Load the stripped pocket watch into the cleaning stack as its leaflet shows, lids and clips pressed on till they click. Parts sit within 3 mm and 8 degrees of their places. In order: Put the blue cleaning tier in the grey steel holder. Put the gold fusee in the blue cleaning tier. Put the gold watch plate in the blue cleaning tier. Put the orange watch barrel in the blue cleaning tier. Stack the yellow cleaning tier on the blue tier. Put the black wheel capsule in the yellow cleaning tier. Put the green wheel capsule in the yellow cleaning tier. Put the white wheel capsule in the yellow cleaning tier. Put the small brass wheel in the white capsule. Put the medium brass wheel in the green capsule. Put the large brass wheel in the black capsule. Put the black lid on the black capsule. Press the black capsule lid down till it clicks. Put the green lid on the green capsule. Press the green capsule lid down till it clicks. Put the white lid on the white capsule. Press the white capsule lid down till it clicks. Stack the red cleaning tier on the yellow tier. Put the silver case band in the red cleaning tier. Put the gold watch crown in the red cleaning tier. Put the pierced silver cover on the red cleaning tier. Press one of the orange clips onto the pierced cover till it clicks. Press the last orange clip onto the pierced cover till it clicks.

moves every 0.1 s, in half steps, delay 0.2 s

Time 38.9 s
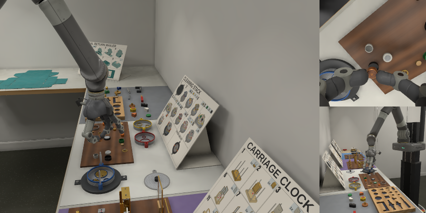C522 R446627468500600500553500585011t500481658i530604673m500515660r470600675e391475462

R540490387499526502500
R539502395499526502500
R530538418498524499500
R520570446498520499500
R509572474498512499500
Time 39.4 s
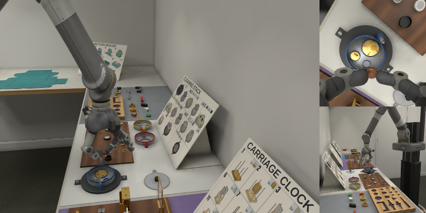C522 R456628440500600500572500569011t500481658i530605672m500515660r470598675e403477452

R502554494
R499528502
hold
R500500500500500500500
hold
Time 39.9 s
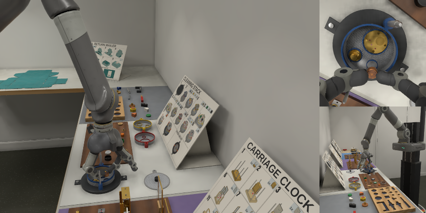C522 R457640436500600500576500565011t500481658i530605672m500515660r470598675e412484451

hold
R499508502
R497516500
R500518500e510512503
R500514500e507510504
R499508502
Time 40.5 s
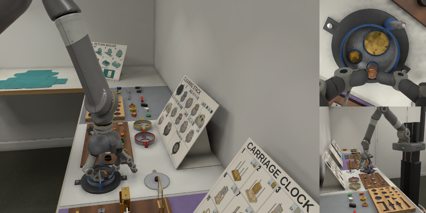C522 R457643436500600500576500565011t500481658i530605672m500515660r470598675e414486451

hold
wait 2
Rt500502499i500501499m500497499
Rt500501500i500501500m500499500
Rt500498500i500501500m500502500
Rt500497500m500503500
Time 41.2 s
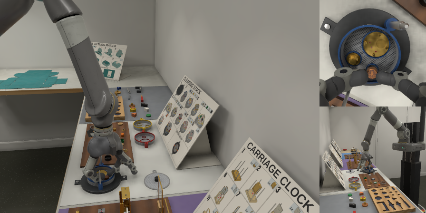C522 R457644436500600500576500565011t500481658i530604673m500515660r470598675e414487451

hold
Rt500499500i500501499r500502499
R500488500i500502499m500503501
R500466500
R500462500i500508495m500501500r500511493
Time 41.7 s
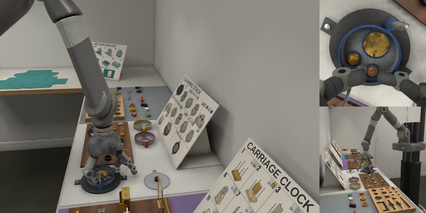C522 R457644436500600500576500565016t500478658i530604673m500517660r470599675e414486451

R500480500i500514490r500514491
R500496500i500511492r500515490
Ri500514489r500515489
Rr500512491
R500490500
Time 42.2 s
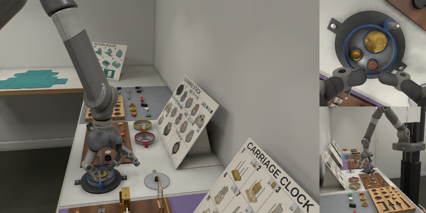C522 R457638436500600500576500565017t500479658i530613667m500519660r470614666e410483451

R500472500t500501500i500505495r500504496
R500448500500502500500i500503497
R498426499500506500500i500503497r500501499
R500432500500520500500i500505496r500505496
R500456500500540500500r500505496
